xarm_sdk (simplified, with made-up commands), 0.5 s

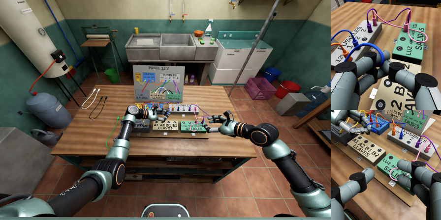R 498 -221 240, 63 53 -57, 65 -76 0, 32, tips 0 -25 145, 12 24 147, -12 24 146. L 634 -15 136, 29 -85 -43, -96 -28 -10, 0, tips 0 0 142, 12 -2 145, -12 0 145. Base. Head 0 48. Camera 133 -1 747, 67 0 -74, 0 -100 0
right.set_servo_cartesian([498.5, -220.9, 239.8, 180.0, -55.0, 40.3])
right.set_gripper_position(215)
right.move_thumb(0.0, -25.1, 145.4)
right.move_index(11.5, 23.7, 146.6)
right.move_middle(-11.5, 24.2, 146.4)
left.set_servo_cartesian([634.5, -15.4, 135.6, -167.1, -63.5, -85.4])
left.set_gripper_position(0)
left.move_thumb(0.0, -0.4, 141.8)
left.move_index(11.5, -2.4, 145.3)
left.move_middle(-11.5, -0.2, 144.5)
base.move(0.0, 0.0, 0.0)
head.move(0.0, 47.9)

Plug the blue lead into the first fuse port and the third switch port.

right.set_servo_cartesian([532.0, -228.6, 237.0, 179.1, -58.1, 37.7])
right.set_gripper_position(216)
right.move_thumb(0.0, -24.7, 145.3)
right.move_index(11.5, 23.6, 146.6)
right.move_middle(-11.5, 24.3, 146.3)
left.set_servo_cartesian([634.4, -15.5, 135.5, -167.1, -63.5, -85.5])
left.move_thumb(0.0, -0.9, 142.2)
left.move_index(11.5, 1.6, 143.3)
left.move_middle(-11.5, 2.0, 143.2)
base.move(0.0, 0.1, 0.0)
